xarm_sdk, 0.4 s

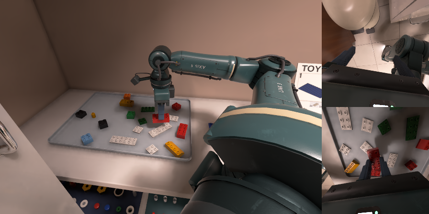R 369 -403 860, 0 0 -100, 70 -71 0, 24. L 133 283 528, 0 13 -99, 13 -98 -13, 110. Base. Head -50 36. Camera 86 -67 1208, 52 -62 -58, -77 -64 0
right.set_servo_cartesian([368.5, -403.3, 860.4, 180.0, 0.3, 44.5])
right.set_gripper_position(189)
left.set_servo_cartesian([133.2, 282.9, 528.1, -172.6, -0.7, 7.5])
left.set_gripper_position(850)
base.move(0.0, 0.0, 0.0)
head.move(-49.9, 35.7)

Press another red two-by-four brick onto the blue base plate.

right.set_servo_cartesian([289.0, -463.9, 860.4, 180.4, 0.4, 40.5])
right.set_gripper_position(105)
left.set_servo_cartesian([133.2, 282.8, 528.2, -172.5, -0.7, 7.5])
head.move(-49.9, 35.8)
